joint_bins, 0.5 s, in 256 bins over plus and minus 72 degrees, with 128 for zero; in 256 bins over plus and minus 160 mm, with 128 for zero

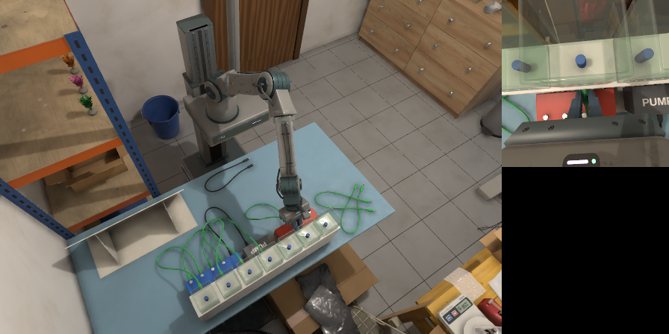R joints -15 50 -30 85 47 32 -38, 742 -38 117, 42 1 -91, 1 -100 0, 11. Torso joints 509. Base. Camera 1019 -444 1266, -45 29 -84, 52 85 2

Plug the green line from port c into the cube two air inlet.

128 128 128 128 128 128 129 54 128 128 128 128
